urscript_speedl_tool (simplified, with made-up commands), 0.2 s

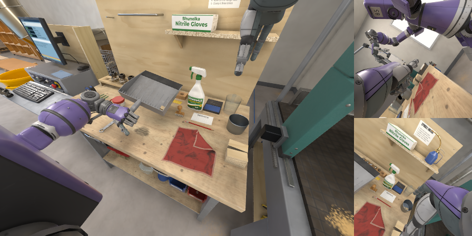R 155 91 302, 0 100 -1, 43 1 90, 96, tips 15 -12 123, 21 106 124, 4 106 125, -13 107 122. L -179 386 367, 64 76 4, -67 54 52, 0, tips 66 -95 79, 23 -47 57, 5 -40 63, -12 -42 67. Camera 1396, 0 67 74, 100 0 0

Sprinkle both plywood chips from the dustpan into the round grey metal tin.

right: speedl(in_tool([-0.119, 0.019, -0.180, 0.00, 0.00, 0.00]), a=5)
right: rq_move(0)
right: set_thumb([0.000, 0.000, 0.000])
right: set_index([0.000, 0.000, 0.000])
right: set_middle([0.000, 0.000, 0.000])
right: set_ring([0.000, 0.000, 0.000])
left: speedl(in_tool([0.023, -0.135, 0.064, 0.25, -0.33, 0.23]), a=5)
left: rq_move(255)
left: set_thumb([0.000, 0.000, 0.000])
left: set_index([0.000, 0.000, 0.000])
left: set_middle([0.000, 0.000, 0.000])
left: set_ring([0.000, 0.000, 0.000])
